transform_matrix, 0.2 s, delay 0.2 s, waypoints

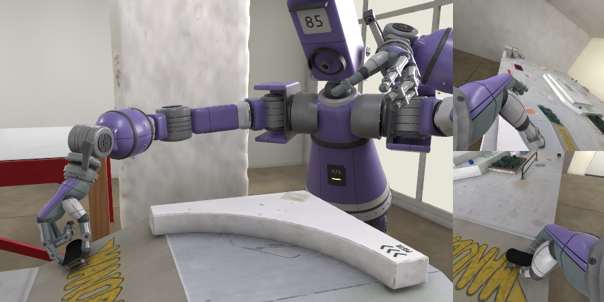R 702 -343 47, 9 52 -85, 67 -66 -34, 18, tips 15 24 124, 15 70 125, 6 43 73, -10 40 65. L 497 126 349, 66 -54 -53, -65 -76 -4, 96, tips 15 12 123, 21 -106 124, 4 -106 125, -13 -107 122. Camera 1152 231 366, -86 -47 -19, -48 88 0
right matrix: 0.740 0.666 0.091 0.702 0.534 -0.665 0.522 -0.343 0.408 -0.338 -0.848 0.047; gripper: 0.018; thumb: 0.015 0.024 0.124; index: 0.015 0.070 0.125; middle: 0.006 0.043 0.073; ring: -0.010 0.040 0.065
left matrix: 0.380 -0.648 0.660 0.497 -0.366 -0.761 -0.536 0.126 0.850 -0.038 -0.526 0.349; gripper: 0.096; thumb: 0.015 0.012 0.123; index: 0.021 -0.106 0.124; middle: 0.004 -0.106 0.125; ring: -0.013 -0.107 0.122

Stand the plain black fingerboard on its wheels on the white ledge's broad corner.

right matrix: 0.740 0.666 0.093 0.702 0.538 -0.669 0.512 -0.343 0.403 -0.329 -0.854 0.048; gripper: 0.002; thumb: 0.015 0.028 0.123; index: 0.015 0.066 0.124; middle: 0.006 0.043 0.069; ring: -0.010 0.041 0.061
